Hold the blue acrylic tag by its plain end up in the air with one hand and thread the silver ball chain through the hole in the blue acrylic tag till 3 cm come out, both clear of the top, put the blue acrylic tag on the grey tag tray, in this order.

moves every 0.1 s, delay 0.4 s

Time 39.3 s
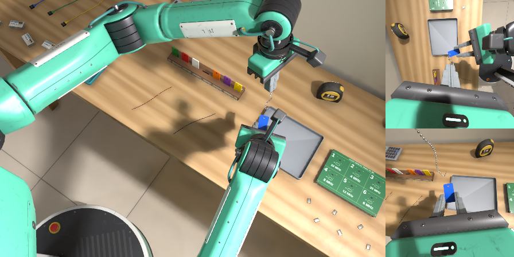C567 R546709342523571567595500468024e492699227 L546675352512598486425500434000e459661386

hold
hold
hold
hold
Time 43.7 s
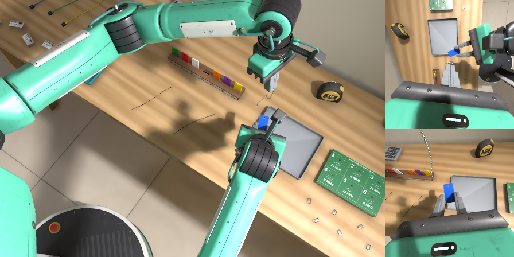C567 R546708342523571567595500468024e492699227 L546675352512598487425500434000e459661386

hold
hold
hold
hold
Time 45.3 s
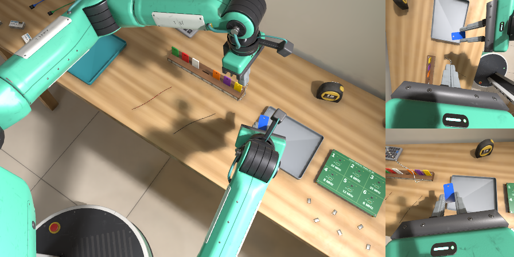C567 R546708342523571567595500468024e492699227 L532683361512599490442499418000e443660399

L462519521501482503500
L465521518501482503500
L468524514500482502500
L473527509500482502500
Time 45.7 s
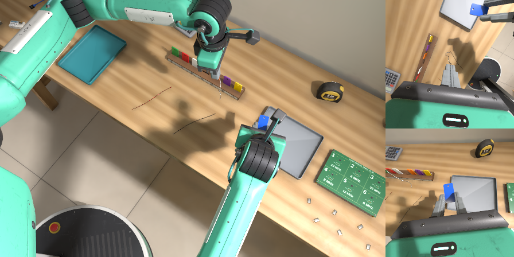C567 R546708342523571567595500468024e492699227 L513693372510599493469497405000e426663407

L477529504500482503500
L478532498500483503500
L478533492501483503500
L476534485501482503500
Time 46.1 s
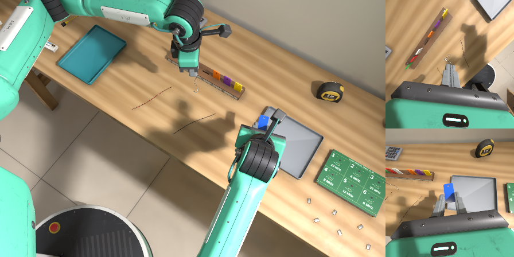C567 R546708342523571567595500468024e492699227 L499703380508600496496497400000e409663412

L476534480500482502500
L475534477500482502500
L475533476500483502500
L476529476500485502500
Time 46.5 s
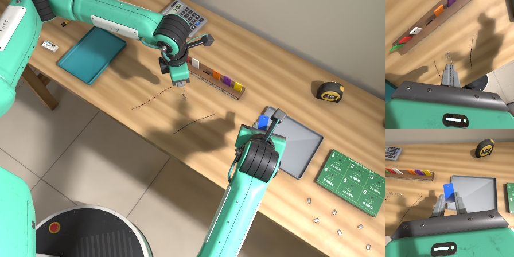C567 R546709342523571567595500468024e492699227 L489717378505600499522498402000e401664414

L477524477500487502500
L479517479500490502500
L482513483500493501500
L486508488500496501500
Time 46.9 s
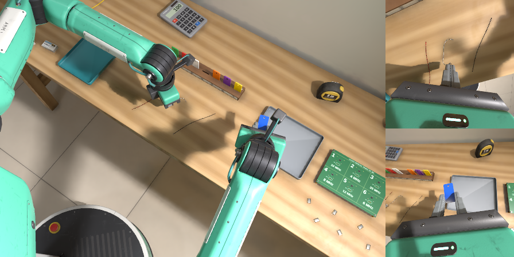C567 R546708342523571567595500468024e492699227 L479732369502600500547499412000e397666414

L490504492500499500516
L495501495500500500500
hold
L499498499
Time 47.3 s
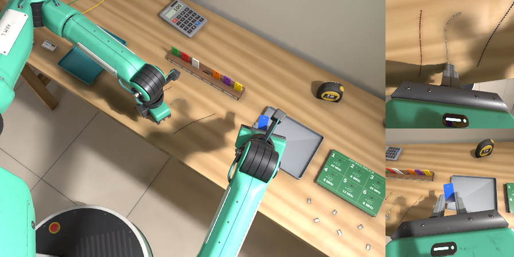C567 R546708342523571567595500468024e492699227 L472739362500600500558500418000e395669413

hold
hold
hold
L500497500500499500500
L500495500500497500500
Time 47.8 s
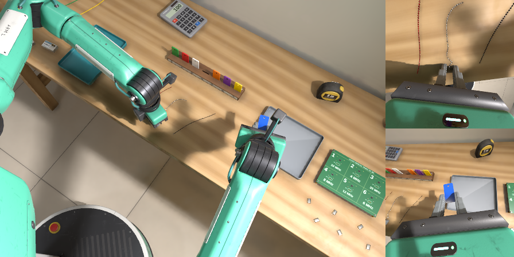C567 R546709342523571567595500468024e492699227 L469740360500600500559500419016e395669413

L501495501501491500500
L502497502501486500500
L503498504500483500500
L503499504500481500500
L503499504500480500500
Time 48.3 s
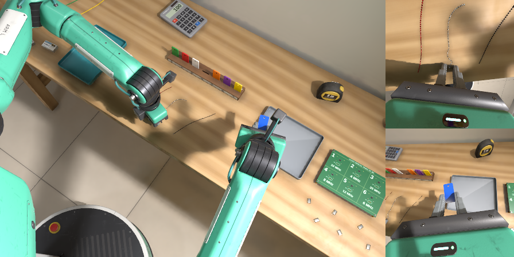C567 R546708342523571567595500468024e492699227 L469739360500600500561500421016e395669414

L503499504500480500500
L503499504500480500500
L503500504500480500500
L503500504500481500500
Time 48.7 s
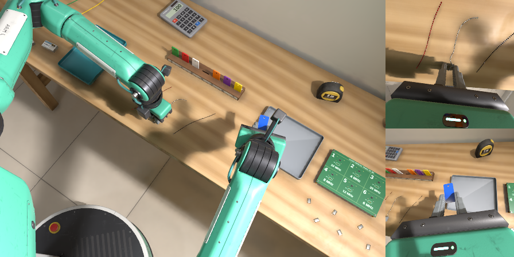C567 R546709342523571567595500468024e492699227 L471739362500600500580500440016e395669413

L503499503500484500500
L501499502501490500500
L500499500
hold
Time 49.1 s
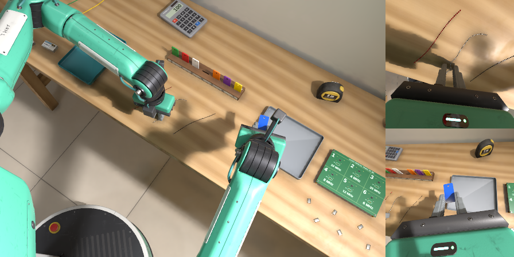C567 R546708342523571567595500468024e492699227 L472739364500600500594500466016e395669413

hold
L499501499
L499503499
L499504499
L499503499
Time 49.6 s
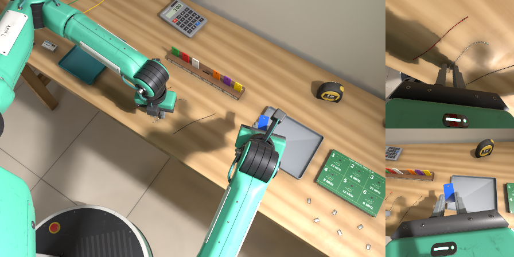C567 R546708342523571567595500468024e492699227 L473739365500600501598501478016e395670413

hold
hold
L499501499500500500497
hold
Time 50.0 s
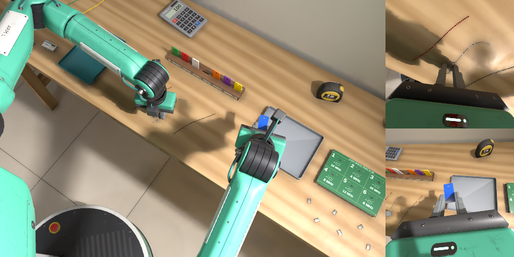C567 R546709342523571567595500468024e492699227 L473741365499600501597501478016e395670413

hold
L499501499500500500497
hold
L499501499500500500497
hold
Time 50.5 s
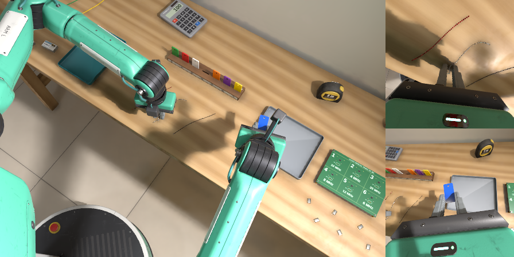C567 R546708342523571567595500468024e492699227 L473741365500600500597500478013e395670413

L500501499500500500497
hold
hold
hold
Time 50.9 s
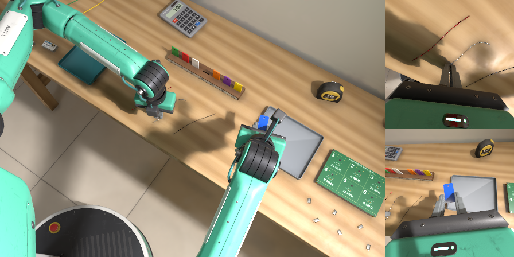C567 R546709342523571567595500468024e492699227 L473741365499600500597501478004e395670413

hold
hold
hold
hold
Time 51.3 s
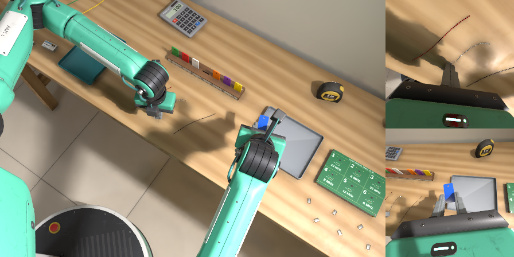C567 R546708342523571567595500468024e492699227 L473741365499600500598501478000e395670413

hold
hold
hold
hold
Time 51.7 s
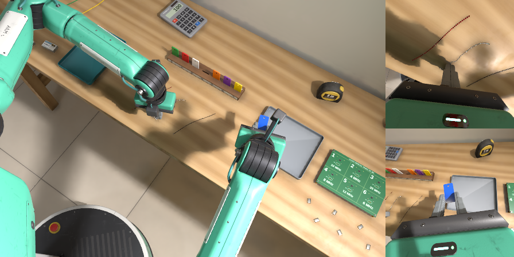C567 R546708342523571567595500468024e492699227 L473741365499600500598501478000e395670413

hold
hold
hold
hold
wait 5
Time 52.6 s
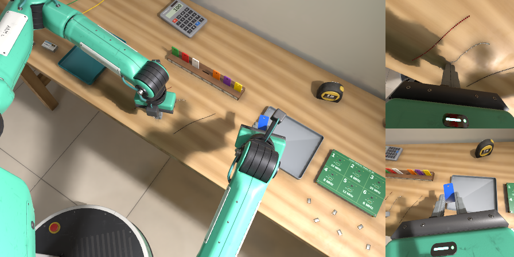C567 R546708342523571567595500468024e492699227 L473741365499600500598501478000e395670413

hold
hold
hold
hold
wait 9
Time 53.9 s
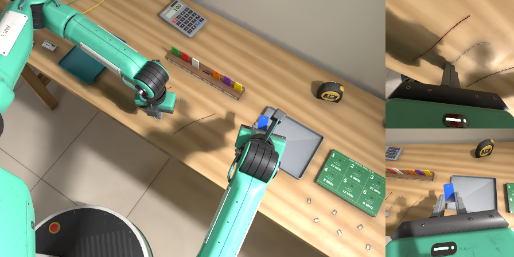C567 R546708342523571567595500468024e492699227 L473741365499600500598501478000e395670413

hold
hold
hold
hold
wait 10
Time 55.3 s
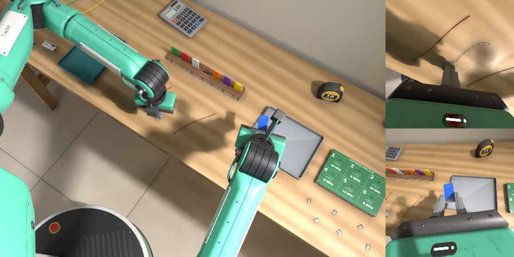C567 R546708342523571567595500468024e492699227 L473741365499600500598501478000e395670413

hold
hold
hold
hold
hold
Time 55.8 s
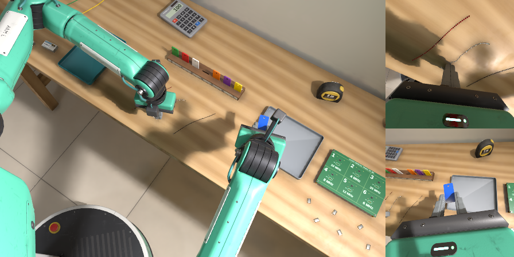C567 R546708342523571567595500468024e492699227 L473741365499600500598501478000e395670413

hold
hold
hold
hold
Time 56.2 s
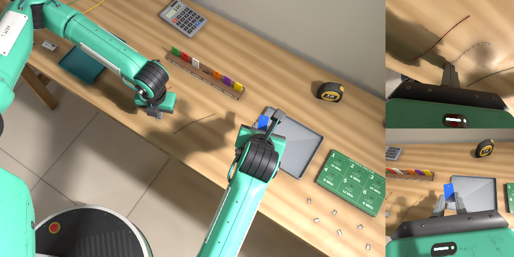C567 R546708342523571567595500468024e492699227 L473741365499600500598501478000e395670413

hold
hold
hold
hold
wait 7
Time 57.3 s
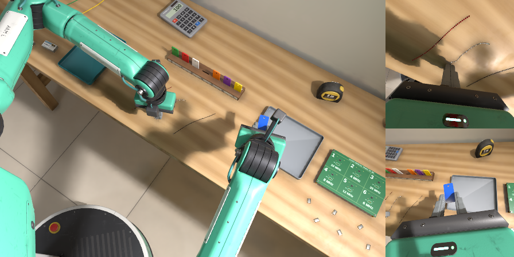C567 R546708342523571567595500468024e492699227 L473741365499600500598501478000e395670413

hold
hold
hold
hold
hold
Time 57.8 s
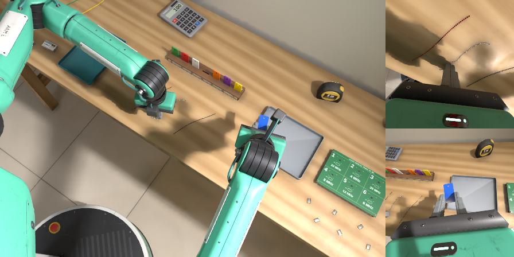C567 R546708342523571567595500468024e492699227 L473741365499600500598501478000e395670413

hold
hold
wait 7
L502496501500502499500
L506491503500504499500
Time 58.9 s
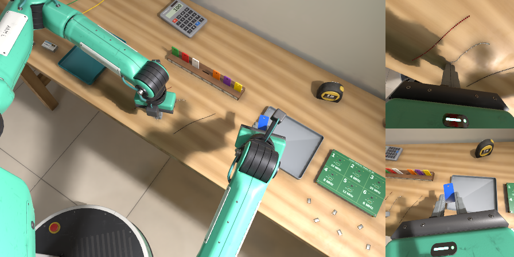C567 R546708342523571567595500468024e492699227 L473741365499600500598501478000e395670413

L510485505501507498500
L513482507501511497500
L515479509501514496500
L516476511501516496500
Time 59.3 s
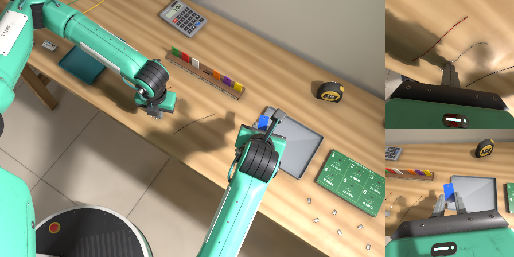C567 R546709342523571567595500468024e492699227 L474740366500600500597500476000e395670413

L517476511501517496500
L517477511501517495500
L516479510502517495500
L514480509502517495500
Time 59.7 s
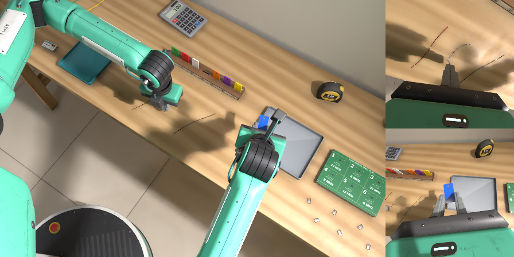C567 R546708342523571567595500468024e492699227 L480732369504600501591496460000e396668413

L511483507501517496500
L509486506501517496500
L508488505501517495500
L506489505501516495500
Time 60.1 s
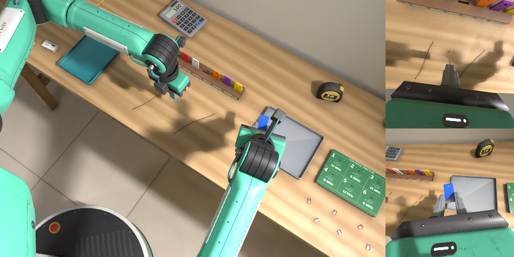C567 R546708342523571567595500468024e492699227 L487723374511599501578492438000e397666414

L504490504502515496500
L503490502502513497500
L502487500501509498500
L502483498500504499500
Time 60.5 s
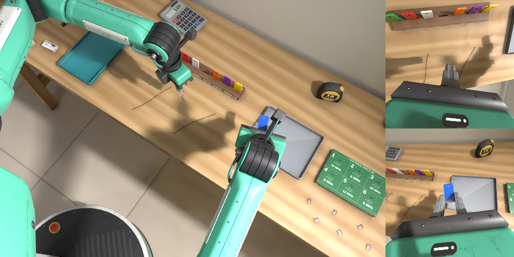C567 R546708342523571567595500468024e492699227 L491718377516599499561489422000e396665414

L503479497500503499500
L506477495500505499500
L510476493500507498500e513498499
L514475491501509497500
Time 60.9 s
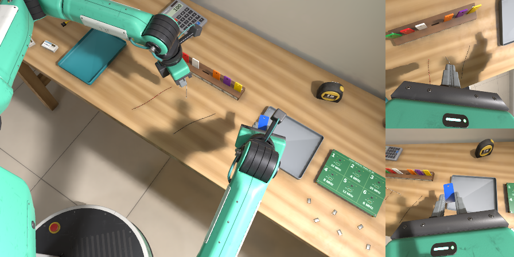C567 R546709342523571567595500468024e492699227 L493713379520598497545488411000e395663414

L517474490501512497500
L521474488501515497500
L524475487501516496500
L525476486501517495500
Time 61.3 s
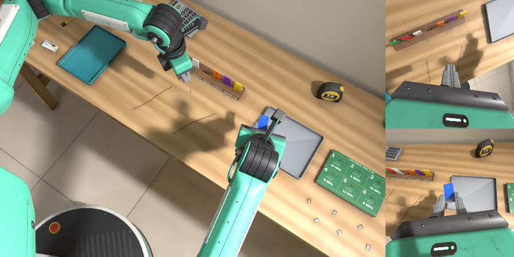C567 R546708342523571567595500468024e492699227 L496704377522597495537487408000e398662414

L525477485501518495500
L526479485501518495500
L526481484502518495500
L526483484502518495500
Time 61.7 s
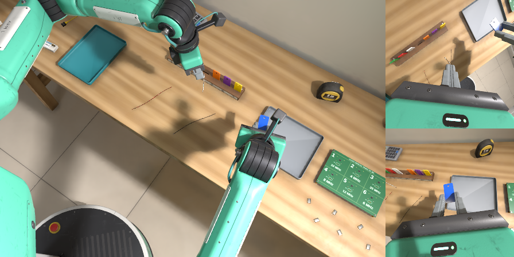C567 R546709342523571567595500468024e492699227 L506693372526596491515487402000e408663413

L526486485501518495500
L526489485501518496500
L526492485501518495500
L526495484501518495500
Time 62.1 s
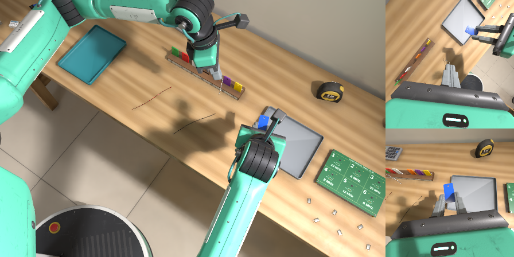C567 R546709342523571567595500468024e492699227 L517685366529595485487489401000e420664410

L525497485501518495500
L524498485502517495500
L523499486502516495500
L521499487501515496500
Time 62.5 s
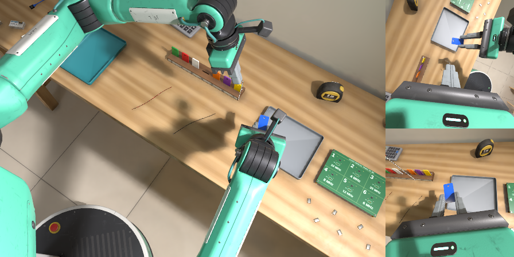C567 R546709342523571567595500468024e492699227 L529681360530593478460492409000e431665405

L518499489501513496500
L515499491501511497500
L510499493501508498500
L507498494500505498500
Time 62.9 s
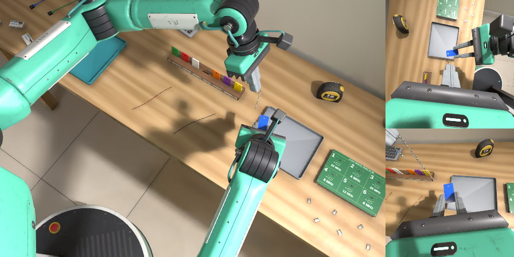C567 R546708342523571567595500468024e492699227 L540681354530592473438496422000e441665399

L504498496500503498500
L502499498500502499500
L500499498
hold
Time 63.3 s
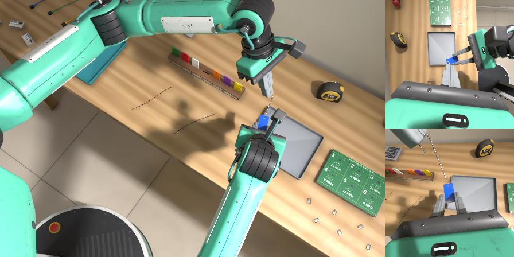C567 R546709342523571567595500468024e492699227 L546681351528591469427499432000e447665395

hold
hold
R500496500
R501494500
R502493500
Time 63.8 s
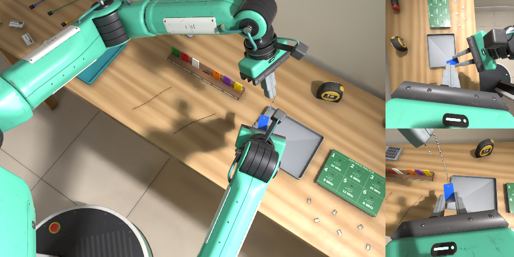C567 R546709342523571567595500468024e492699227 L547681350529590468425500434000e449665394

R502493500
hold
hold
hold
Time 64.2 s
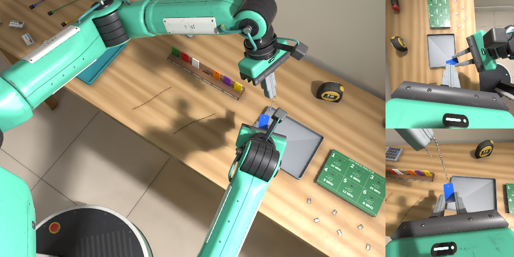C567 R546708343523571567595500468024e492699228 L547681350529590468425500433000e448665394

hold
hold
hold
R500497499
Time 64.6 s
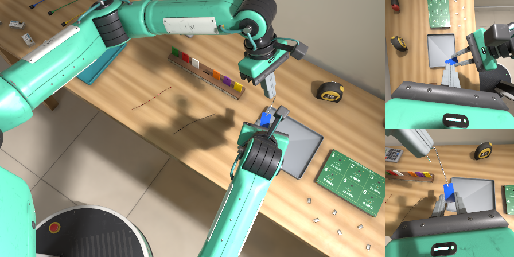C567 R547706343523571567595500468024e493697228 L547681350529590468425500433000e448665394

R500495498
R500494498
hold
R499498499
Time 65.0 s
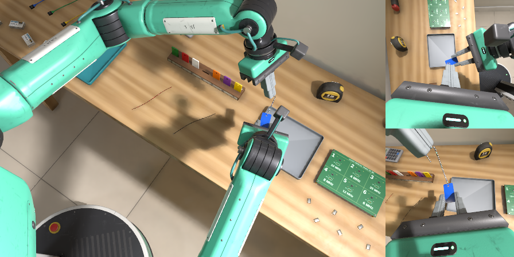C567 R547706343523571567595500468024e493697228 L547681350529590468425500433000e448665394

R499498499
hold
R499498499
R499498499
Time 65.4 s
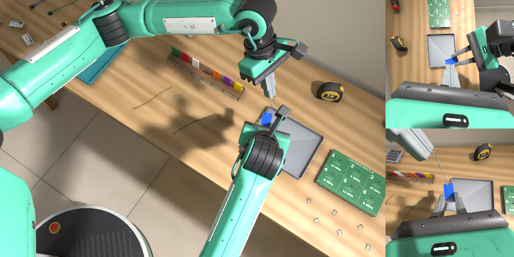C567 R548705343523571567595499468024e493697228 L547681350529590468425500433000e448665394

hold
R499498499
hold
R499497498
hold
R499497499
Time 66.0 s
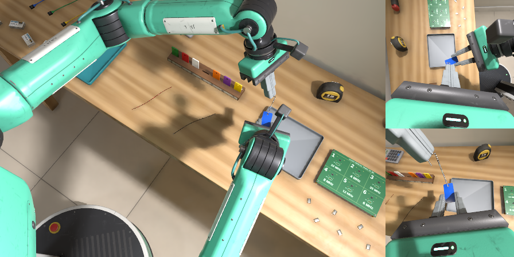C567 R548704343523571567595500468024e493696229 L547681350529590468425500433000e448665394

hold
R499496499
R499495498
R499493498
R499493499
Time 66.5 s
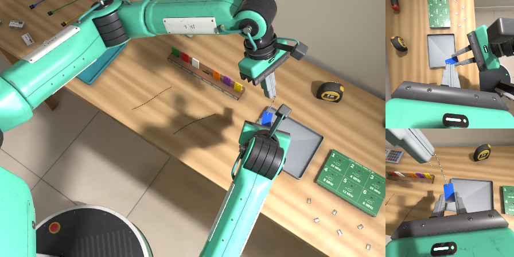C567 R548704343523571567595500468024e493696228 L547681350529590468425500433000e448665394

R499494499
R499497499
hold
hold
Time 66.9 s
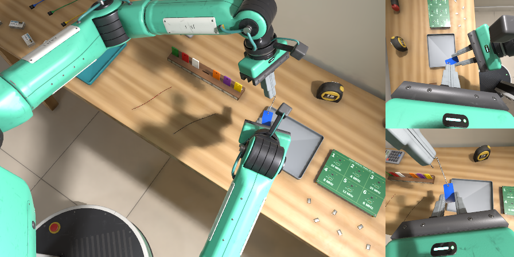C567 R548703343523571567595500468024e494695229 L547681350529590468425500433000e448665394

L499505499
L499511499
L499516499
L499517499
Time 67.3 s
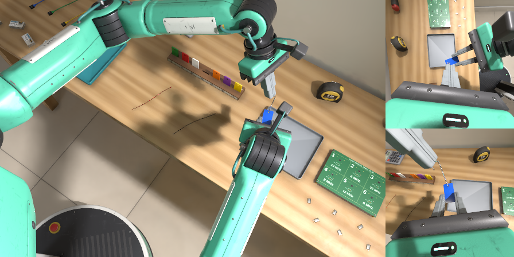C567 R548701343523571567595500468024e494695229 L547681350529590468425500433000e448665394

L499517499
L499512499
L499506499
hold
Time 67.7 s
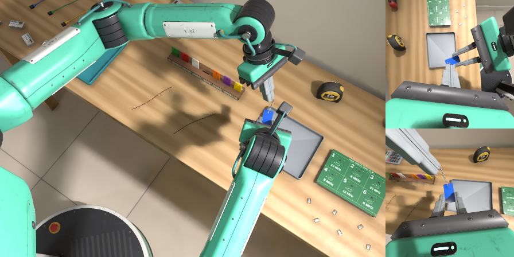C567 R548701343523571567595500468024e494695229 L547685350529590468425500434000e448667394

hold
hold
R501499499 L501498499
R503499499 L503498499
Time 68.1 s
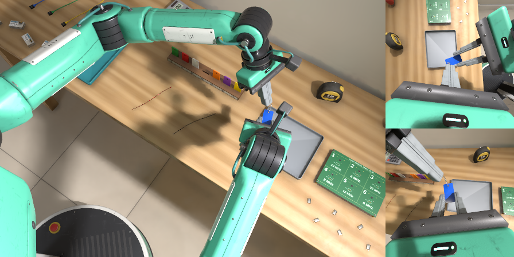C567 R548701343523571567595500468024e494695229 L547691350529590468425500434000e446670395

R506498499 L507499499
R509499499 L509499499
R512499499 L512499499
R514499499 L515499499
R516498500 L517499499
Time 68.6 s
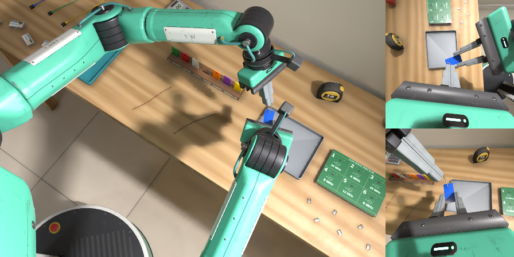C567 R549701343523571567595500468024e494694229 L548691351529590468425500433000e447670394

R518499500 L518499499
R519504500 L519504500
R519510500 L519510500
R519518499 L519517500
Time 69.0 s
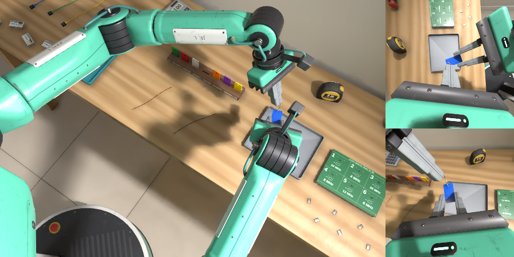C567 R555701343523571567595500468024e495691230 L554691351528590468425500434000e451669391

R519522499 L519522500
R517526500 L518526499
R515528500 L517528500
R513529499 L514530500
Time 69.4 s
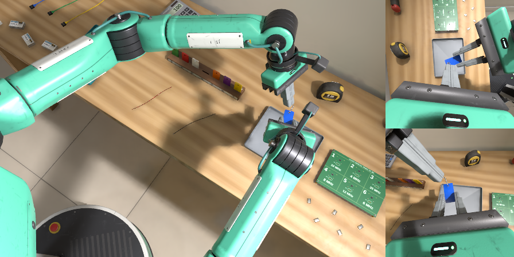C567 R563705344523571567595500468024e496686234 L563695351528590468425500434000e457668386

R511529498 L511530499
R506528493 L506529495
R501527487 L501527490
R496525481 L494526488500500499500
